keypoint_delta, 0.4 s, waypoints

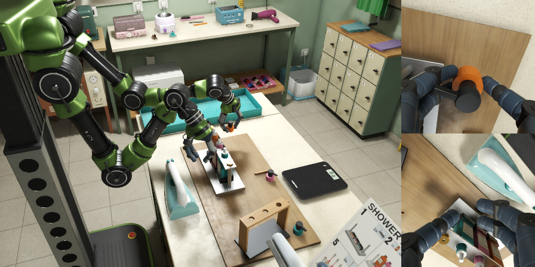R -26 754 886, 0 100 0, -91 0 42, 20, tips 0 -19 145, 12 18 147, -12 18 147. L 105 888 1250, 1 100 0, 93 -1 37, 26, tips 0 23 145, 12 -20 147, -12 -21 146. Base. Camera 1006, -2 59 81, 100 3 0

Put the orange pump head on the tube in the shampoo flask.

R500500500497500502505500498t500500500i500500500m500500500 L451409423474501507520500493t500496499i500504499m500503499 B500500500
